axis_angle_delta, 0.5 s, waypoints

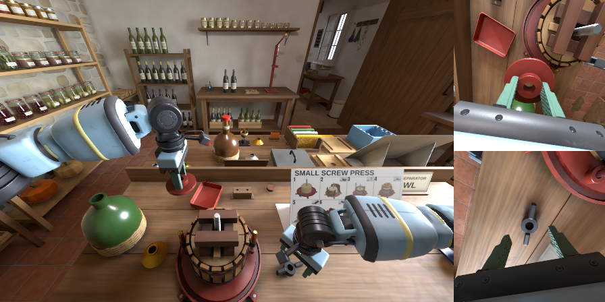R 367 -214 73, 0 -1 -100, 77 64 0, 68. L 503 143 301, 1 0 -100, -100 -1 -1, 41. Base. Camera 168 0 636, 82 0 -57, 0 -100 0

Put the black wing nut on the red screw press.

right position: 0.0 0.0 -1.9; rotation: 0.16 -0.76 -0.63 0.1; gripper: 6.4
left position: 0.0 0.0 0.2; rotation: 0.17 -0.41 -0.90 0.5; gripper: 3.0
base: 0.0 0.0 0.0
